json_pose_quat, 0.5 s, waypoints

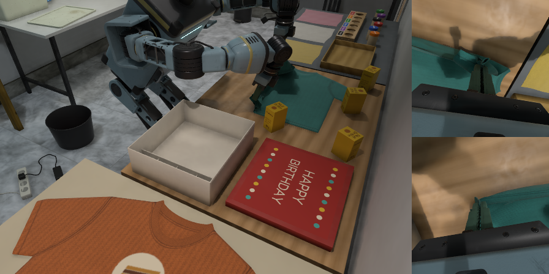R 550 -130 54, -28 0 -96, 0 100 0, 4. L 538 155 119, 3 -1 -100, 0 100 -1, 3. Base. Camera 886 -1096 683, -39 67 -64, 87 50 0
{"right": {"position": [0.550, -0.130, 0.054], "rotation": [0.141, -0.001, -0.990, 0.000], "gripper": 0.004}, "left": {"position": [0.538, 0.155, 0.119], "rotation": [0.014, 0.001, 1.000, -0.004], "gripper": 0.003}, "base": [0.000, 0.000, 0.000]}

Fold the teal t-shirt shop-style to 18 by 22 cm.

{"right": {"position": [0.561, -0.130, 0.052], "rotation": [0.216, -0.001, -0.976, 0.000], "gripper": 0.006}, "left": {"position": [0.572, 0.154, 0.105], "rotation": [-0.103, 0.001, 0.995, -0.005], "gripper": 0.000}}
